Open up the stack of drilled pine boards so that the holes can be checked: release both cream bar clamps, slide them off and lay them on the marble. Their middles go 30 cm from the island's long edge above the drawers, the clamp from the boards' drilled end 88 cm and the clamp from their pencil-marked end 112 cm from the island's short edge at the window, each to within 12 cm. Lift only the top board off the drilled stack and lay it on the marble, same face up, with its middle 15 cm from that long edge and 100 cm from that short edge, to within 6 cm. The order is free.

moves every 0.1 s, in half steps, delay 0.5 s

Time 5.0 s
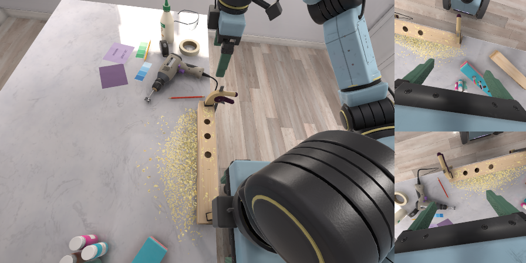C561 R520583349500600500501500400110e587550375 L519584253500600500500500400110e563543194

hold
R500504503499504499500 L502500493
R495510507495512494500 L507500483
R492524515489526488500 L515500465
R489536521487540482500 L523500445
R487546528483552478500 L531500424
R486552529479560473497 L538500410e532498410
R487556530478562472500 L540498403e541502407
R488554532478562472500 L541500402e542508409
R493554531476562470500 L541500402e545514412
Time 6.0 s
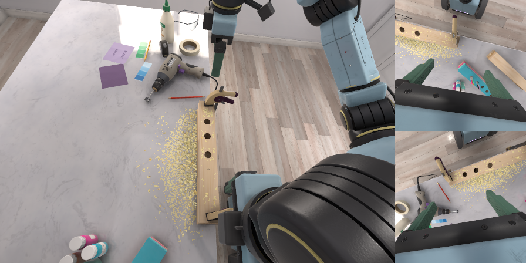C561 R519586351506600494486495401110e585551375 L521584247499600500500500400110e564543189

R494552527476560470500 L541500402e549520416
R497552527475558469500 L538500410500500497500e547524426
R501550528474558467496 L531498421e542522441
R506548527475558466500 L523500442
R508546527474556465500 L516500461
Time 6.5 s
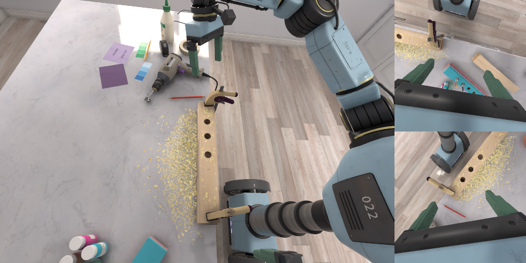C561 R515600359520592466433488427107e579560376 L531584222499600501500501400110e573544165

R514544525471554462500 L508498479
R518542524470552460500 L502500493
R523540523470548457500 L500500500
R529538520469544453497
R534536518467540451500e537552529
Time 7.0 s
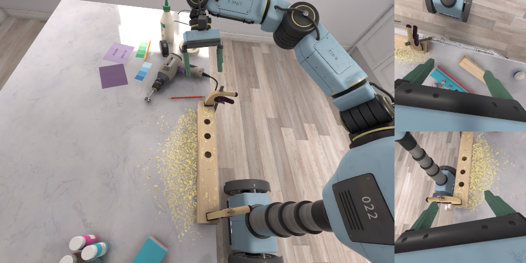C561 R516614367518573434403503476103e577573380 L540584201499600501500501400110e585549146

R537534515466538450500e546550531
R543534512465536448500
R546532507463532447497
R551532503464528444500
R552532502464528444500
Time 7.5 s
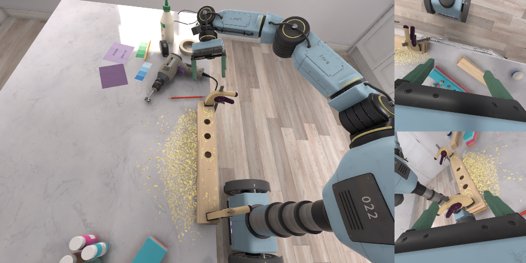C561 R522625373507544411411543515100e583587387 L541584199500600501500501400110e586550144

R551528500466526447500
R550524499470522452500
R538520498477516462500
R526514499485510474500
R513506499492506485500
